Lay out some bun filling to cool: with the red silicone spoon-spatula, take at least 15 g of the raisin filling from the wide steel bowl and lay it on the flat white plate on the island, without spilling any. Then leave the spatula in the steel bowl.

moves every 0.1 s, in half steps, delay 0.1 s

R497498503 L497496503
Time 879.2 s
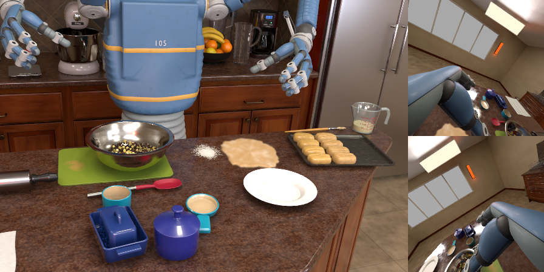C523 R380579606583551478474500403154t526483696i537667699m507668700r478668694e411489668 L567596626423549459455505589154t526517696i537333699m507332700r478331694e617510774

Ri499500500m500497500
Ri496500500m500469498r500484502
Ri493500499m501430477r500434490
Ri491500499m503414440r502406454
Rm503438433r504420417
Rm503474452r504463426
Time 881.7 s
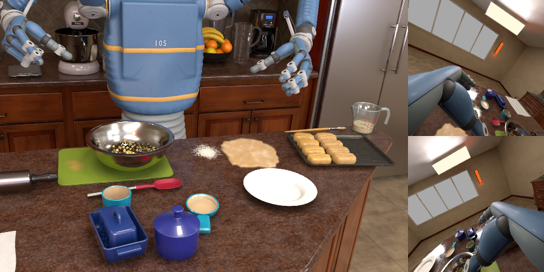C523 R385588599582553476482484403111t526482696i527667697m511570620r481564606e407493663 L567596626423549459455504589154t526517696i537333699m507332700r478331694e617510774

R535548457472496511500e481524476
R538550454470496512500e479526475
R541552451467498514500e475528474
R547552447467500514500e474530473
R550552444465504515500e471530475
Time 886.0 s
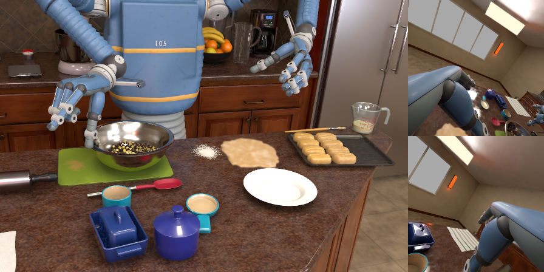C523 R415626539483579441466439428111t527482696i527667697m511570620r481564606e357528645 L567596626423549459455504589154t526517696i537333699m507332700r478331694e617510775

hold
hold
hold
hold
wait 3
R497498501503498499500t500503501i500489502 L505496508
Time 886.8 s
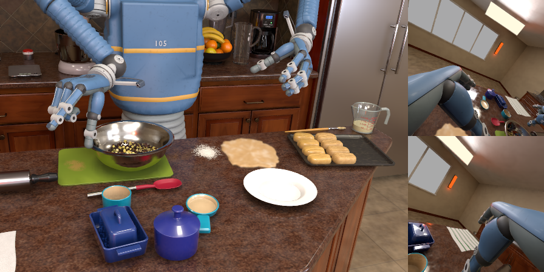C523 R415625540483579441466439428111t527482696i527667697m511570620r481564606e357528645 L567596626423549459455504589154t526517696i537333699m507332700r478331694e617510775

R496500499505494498500t500511502i500481502 L517496517
R496504494512490496500t500512501i500483501e475506504 L538496529
R495508490517484493500t500511500i500487500 L558496540
R497512486525478490500t500510500i500487500 L573496550
R498514482530472488500t500512500i500487500 L581498557
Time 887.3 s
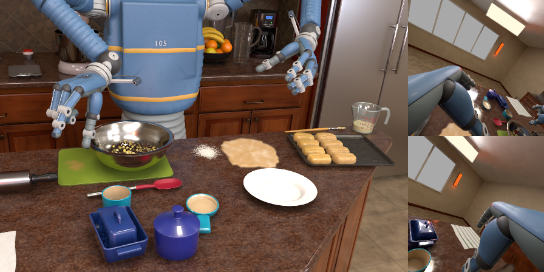C523 R415628538489585448471447420083t527498698i527642700m511570620r481564606e351528647 L576596631423549458455505589154t526517696i537333699m507332700r478331694e616507780

R498516482533470486500t500513500i500487500 L581498557e484472503
R499516480533468484500t500512500i500487500 L576498553e485474499
R497518480533468484500t500512500i500488495 L562496541e487480489
R497520478534468483500t499511500i501488489 L542496530
R497516478531470484500t499511500i503488480 L521498518
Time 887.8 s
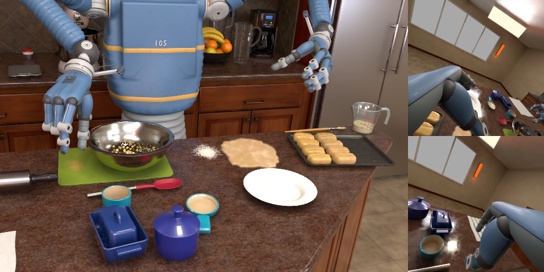C523 R416634535506596472486473405053t527517698i527620694m511570620r481564606e341526651 L591596641423549458455505589154t526517696i537333698m507332700r478331694e615503784

R499514478529472485500t500510498i503489484e506512494
R502514482524474485500t501510493i502490491e509528486 L501496504
R502518482521476489500t502510486i501492498e511546481
R505526485519480490500t503511481e517556476
R509538488515482493500t502512485e527560474
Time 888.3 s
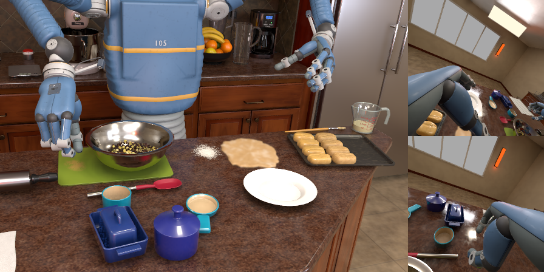C523 R417639532518598495504494400027t529535684i531605679m511570620r481564606e341530650 L592596642423549459455504589154t526517696i537333698m507332700r478331694e614503784

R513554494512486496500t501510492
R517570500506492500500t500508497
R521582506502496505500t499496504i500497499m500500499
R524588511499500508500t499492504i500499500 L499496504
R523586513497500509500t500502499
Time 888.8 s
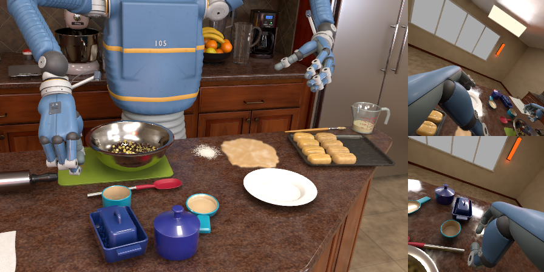C523 R421653532517598503511501401021t529539680i531603678m511570619r481564606e347539645 L592596642423549459455504589154t526517696i537333698m507332700r478331694e614503784

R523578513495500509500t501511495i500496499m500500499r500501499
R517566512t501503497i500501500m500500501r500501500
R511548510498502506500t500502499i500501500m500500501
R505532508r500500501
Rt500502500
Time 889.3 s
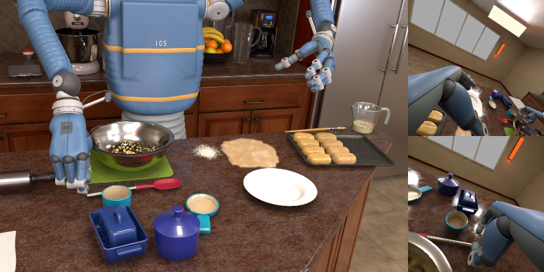C523 R424667533512599502510500401015t529546676i531603678m511570620r481565606e355543642 L592596642423549459455504589154t526517696i537333698m507332700r478331694e614503784

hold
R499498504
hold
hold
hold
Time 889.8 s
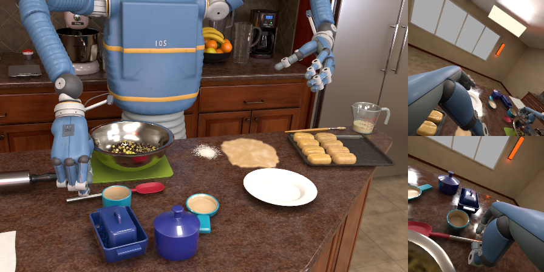C523 R425668533512599502510500400014t529547676i531603678m511570620r481565607e356544642 L592596642423549459455504589154t526517696i537333698m507332700r478331694e614503784

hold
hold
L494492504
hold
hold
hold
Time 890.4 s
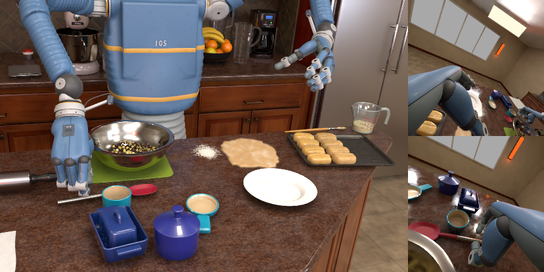C523 R425668533512599502510500400014t529547676i531603678m511570620r481565607e356544642 L592595642423549459455504589154t526517696i537333698m507332700r478331694e614502785

hold
R490498498500494500500
R481500493500490500500
R468502484498482499500
R460502481498478499500
R459502479498480499500
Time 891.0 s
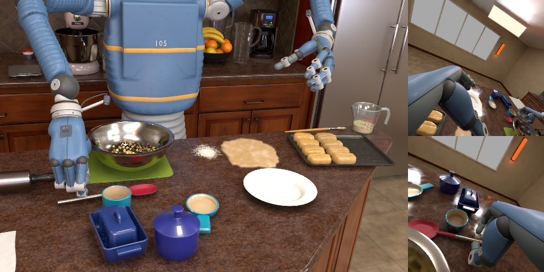C523 R422668531511599503517501401014t529547676i531603678m511570620r481565607e352548642 L592596642423549459455504589154t526517696i537333698m507332700r478331694e614502785

R466500483499484497500
R476498491499490497500
R488498498
hold
hold
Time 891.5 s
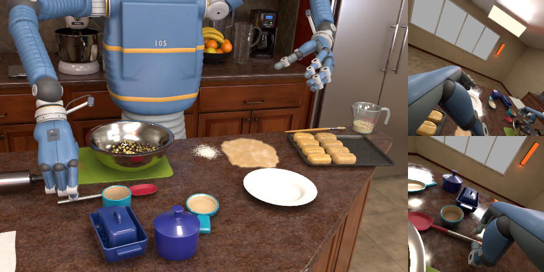C523 R416669528512599504526500404014t529547676i531603678m511570620r481565607e348554643 L592595642423549459455504589154t526517696i537333698m507332700r478331694e614502785

hold
hold
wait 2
R500496506
hold
hold
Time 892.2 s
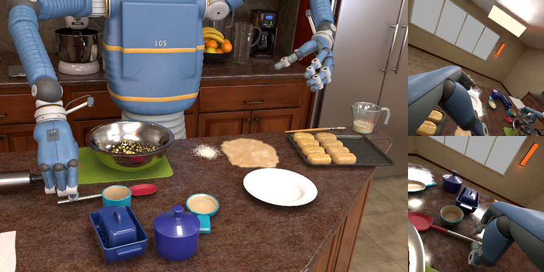C523 R416669528512599503526500404014t529547676i531603678m511570620r481565607e348554643 L592595642423549459455504589154t526517696i537333698m507332700r478331694e614502785

hold
hold
R502498505
R506502506
R508504507
R510506508
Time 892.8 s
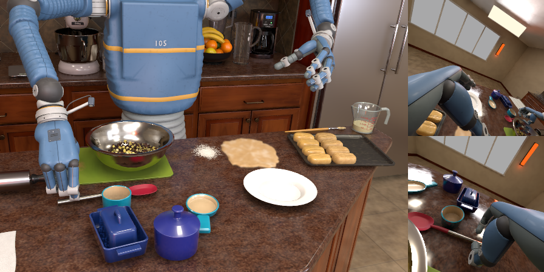C523 R417670529512599503526500403014t529547676i531603678m511570620r481565607e348554643 L592595642423549459455504589154t526517696i537333698m507332700r478331694e614502785

R510506508
R510506508
R508506507
R508506507
R508506507
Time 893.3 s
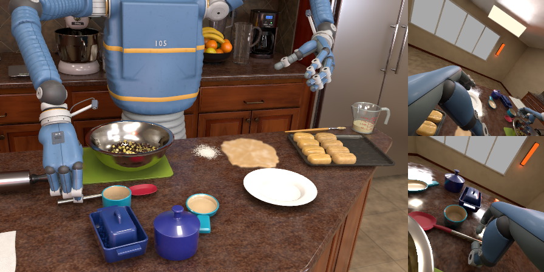C523 R420672530512599503526500403014t529547676i531603678m511570620r481565607e350555642 L592596642423549459455504589154t526517696i537333698m507332700r478331694e614502785

R510506508
R509506510
R509506510
R509506510
R508506507
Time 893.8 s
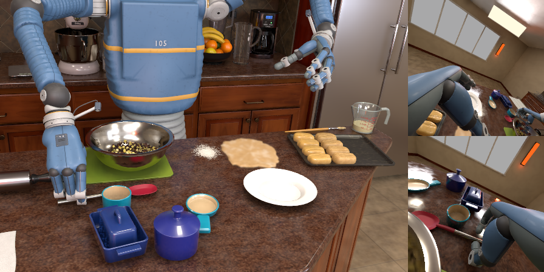C523 R422674530512599503526500403014t529547676i531603678m511570620r481565607e351555642 L592596642423549459455504589154t526517696i537333698m507332700r478331694e614502785

R506506506
R501508504
R499508504
R499508504
R499506504
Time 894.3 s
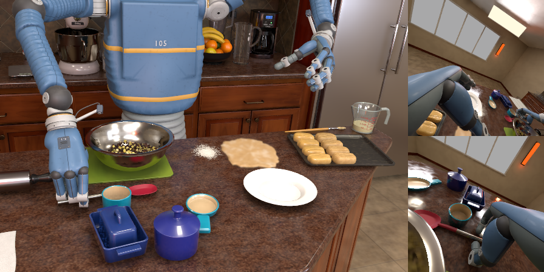C523 R423676531512599503526500403014t529547676i531603678m511570620r481565607e353556642 L592596642423549459455504589154t526517696i537333698m507332700r478331694e614502785

R498506506
R498506506
R498508506
R498496506
hold
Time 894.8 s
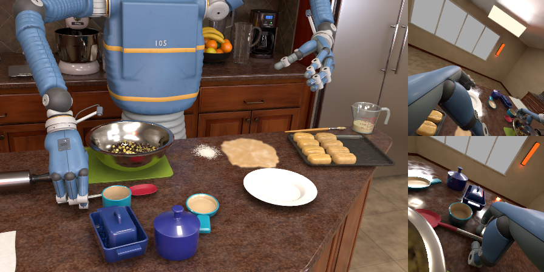C523 R423677531512599503526500403014t529547676i532603678m511570620r481565607e353557642 L592595642423549459455504589154t526517696i537333698m507332700r478331694e614502785

hold
hold
hold
Ri499501501
Rt500504500i500496501 L497496503
R499496504i500495500
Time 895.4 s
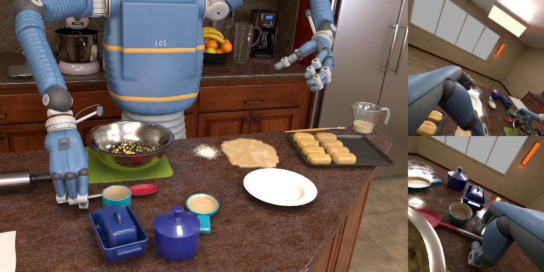C523 R423677531512599503526500403014t529547676i531603679m511570620r481565607e353557642 L592595642423549459455504589154t526517696i537333698m507332700r478331694e614502785

R499496504500502500500t500504500i501495500
Rt500503500i501494500
Ri501495500
R499494504t500502500i500495500
Rt500503500i500495500
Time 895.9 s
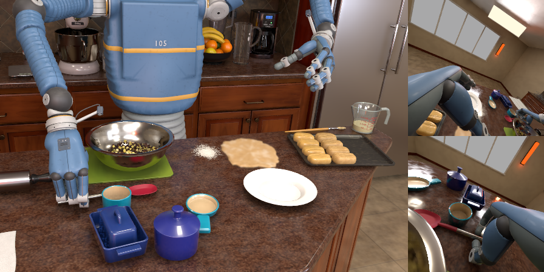C523 R423677531512599503525500403004t530552676i533595679m511570620r481565607e353556642 L592596642423549459455504589154t526517696i537333698m507332700r478331694e614502785

Rt500503500i501495500
Rt500504500i501494500
Rt501503498i501496497m500500499r500500499
Rt501509496i501491495m500500495r500500495
Rt502514493i503487491m500499495
